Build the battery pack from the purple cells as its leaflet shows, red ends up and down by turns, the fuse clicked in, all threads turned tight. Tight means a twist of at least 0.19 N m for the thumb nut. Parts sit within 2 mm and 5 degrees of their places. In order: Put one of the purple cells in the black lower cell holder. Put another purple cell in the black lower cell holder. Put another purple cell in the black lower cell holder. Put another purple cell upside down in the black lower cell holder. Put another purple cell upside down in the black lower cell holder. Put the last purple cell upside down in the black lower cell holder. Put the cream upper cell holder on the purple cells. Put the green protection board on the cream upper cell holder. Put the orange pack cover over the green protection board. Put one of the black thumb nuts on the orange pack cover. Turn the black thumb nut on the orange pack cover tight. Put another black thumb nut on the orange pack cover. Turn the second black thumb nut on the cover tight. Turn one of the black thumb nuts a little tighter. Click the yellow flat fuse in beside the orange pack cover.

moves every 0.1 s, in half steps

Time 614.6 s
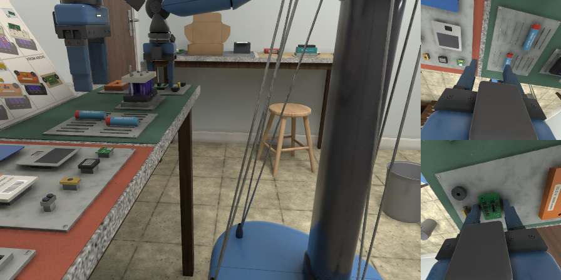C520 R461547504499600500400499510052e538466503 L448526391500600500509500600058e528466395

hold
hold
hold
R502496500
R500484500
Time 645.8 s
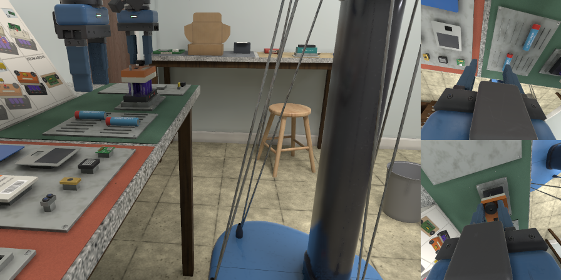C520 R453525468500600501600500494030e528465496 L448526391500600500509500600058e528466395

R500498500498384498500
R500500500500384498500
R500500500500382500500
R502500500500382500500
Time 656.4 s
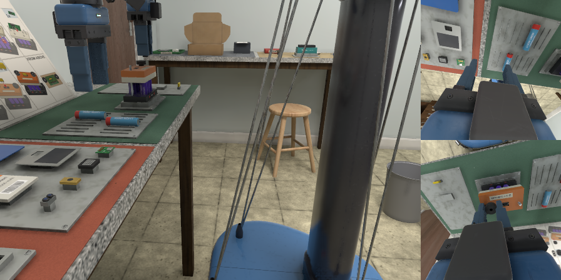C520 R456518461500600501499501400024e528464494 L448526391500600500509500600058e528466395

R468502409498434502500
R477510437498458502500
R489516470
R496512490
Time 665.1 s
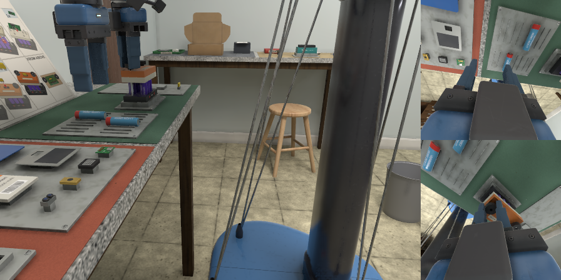C520 R451525447500600501434499575024e520461487 L448526391500600500509500600058e528466395

R500500500500616500500
R500500500500618500500
R500498500500618502500
R500498500500618502500
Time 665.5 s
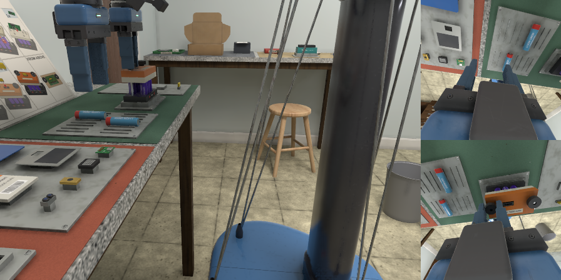C520 R451525447500600501518499598024e520461487 L448526391500600500509500600058e528466395

R500500500498616502500
R500500500498616500500
R500500500500618500500
R500500500500618500500
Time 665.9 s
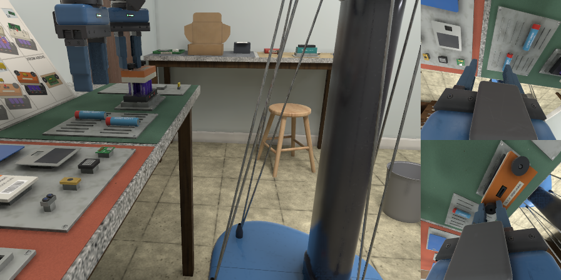C520 R451525447500600501588500548024e520461487 L448526391500600500509500600058e528466395

R500498500500618502500
R500498500500618502500
R500500500500616502510
R500500500498616500506
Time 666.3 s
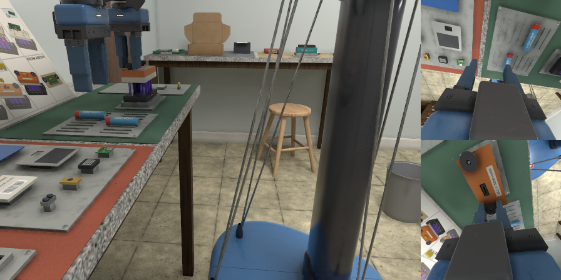C520 R451525447500600501592500461025e520461487 L448526391500600500509500600058e528466395

R500500500498602500500
R500500500500518500500
R500500500502428500500
R500498500500390500500
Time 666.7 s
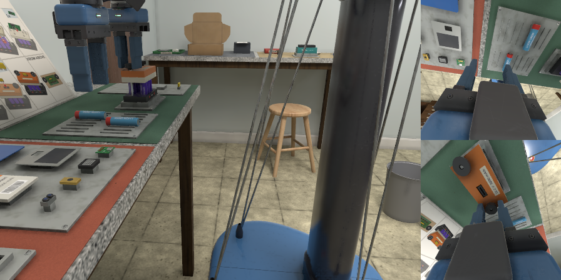C520 R451525447500600501595500468030e520461487 L448526391500600500509500600058e528466395

R500498500500384500500
R502500502500382500500
R502500500500382500500
R500500500500384500500
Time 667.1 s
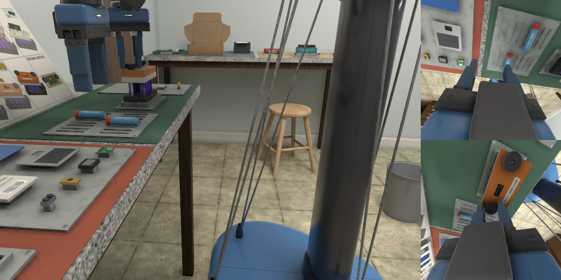C520 R451525447500600500584500554030e520461487 L448526391500600500509500600058e528466395

R500500500500382500500
R500500500500382500500
R500498500502382500500
R500498500502384500500
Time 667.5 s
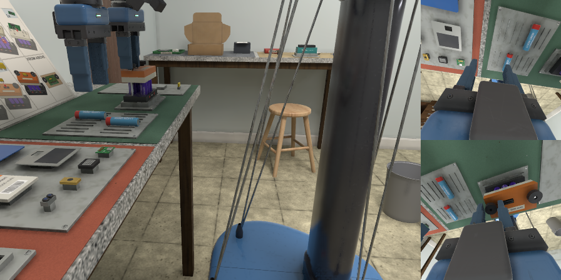C520 R451524447499600501510500599030e520461487 L448526391500600500509500600058e528466395

R500500500500384498500
R500500500500382498500
R500500500500382500500
R500500500500382500500
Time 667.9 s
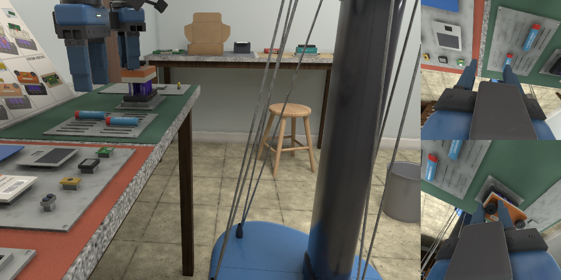C520 R451525447500600500429500570030e520461487 L448526391500600500509500600058e528466395

R500500500502384500500
R500498500502384500500
R500498500500382500500
R500500500500382500500
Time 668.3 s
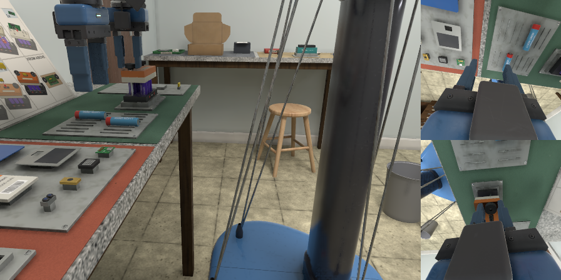C520 R451524447500600500401500488030e520461487 L448526391500600500509500600058e528466395

R502500500500384500500
R502500500500382500500
R500500500500382500500
R500500500502384500500
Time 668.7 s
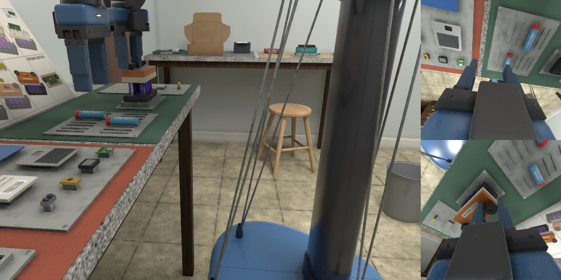C520 R451525447500600500448500415030e520461487 L448526391500600500509500600058e528466395

R500498500502384500491
R500498500500384500500
R500500500500400500500
R500500502500482500500
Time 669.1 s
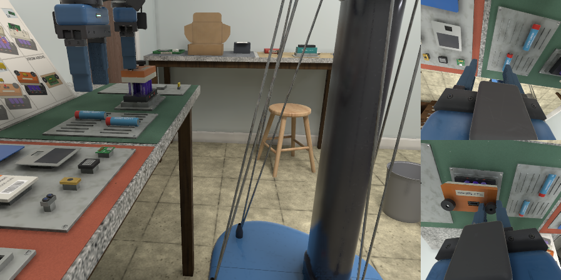C520 R451525447499600500518500402024e520461487 L448526391500600500509500600058e528466395

R500500500500570500500
R500500500500610500500
R500500500500616500496
R500500500500618500500
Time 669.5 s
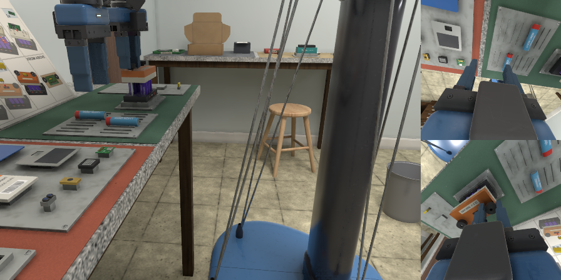C520 R451525447500600501442500419024e520461487 L448526391500600500509500600058e528466395

R500500500498618500500
R500500500498618502500
R500500500500618502500
R500500500500616500500
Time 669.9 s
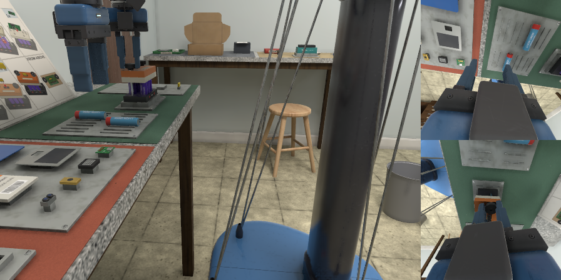C520 R451525447499600500400499495024e520461487 L448526391500600500509500600058e528466395

R500500500500616500500
R500500500500618500500
R500500500500618500500
R500500500498618502500
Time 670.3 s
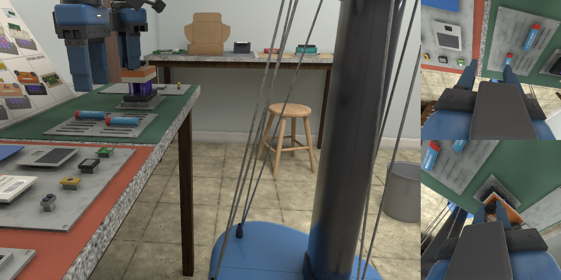C520 R451525447500600501434499575024e520461487 L448526391500600500509500600058e528466395

R500500500498618502500
R500500500500616500500
R500500500500616500500
R498500500500618500500
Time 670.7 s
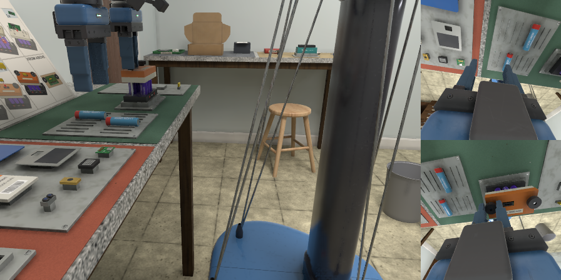C520 R451525447500600501517500598024e520461487 L448526391500600500509500600058e528466395

R498500500500618500500
R500500500500616502500
R500500500500616502500
R500500500498618502500
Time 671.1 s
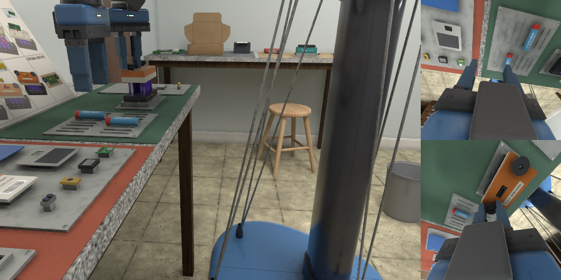C520 R451525447500600501588500548024e520461487 L448526391500600500509500600058e528466395

R500500500498618502500
R500500500500618500500
R500500500500618500510
R500500500500616502506
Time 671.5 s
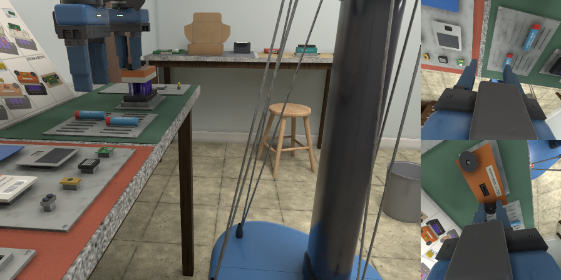C520 R451525447500600501596500471024e520461487 L448526391500600500509500600058e528466395

R500500500500608502500
R500500500500568500500
hold
hold
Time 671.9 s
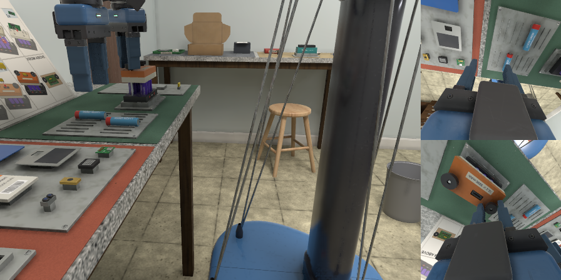C520 R451525447500600501569501427030e520461487 L448526391500600500509500600058e528466395

R500500500500500500500
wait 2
R502498502500450500500
R502498502500400500500
R500500500500384500500
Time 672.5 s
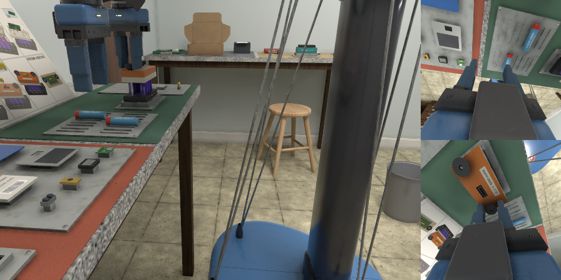C520 R451525447500600501595501468030e520461487 L448526391500600500509500600058e528466395

R500500500500382500500
R500500500500384500500
R500500500500384498500
R500500500500382498500
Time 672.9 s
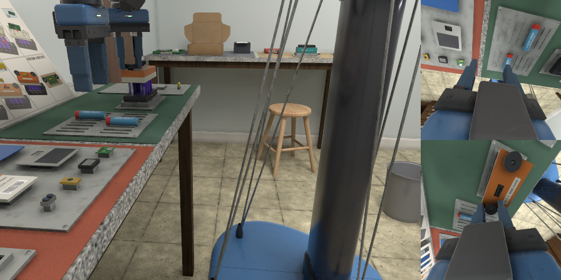C520 R451525447500600500584500554030e520461487 L448526391500600500509500600058e528466395

R500498500500382500500
R500498500500384500500
R500500500502382500500
R500500500502382500500
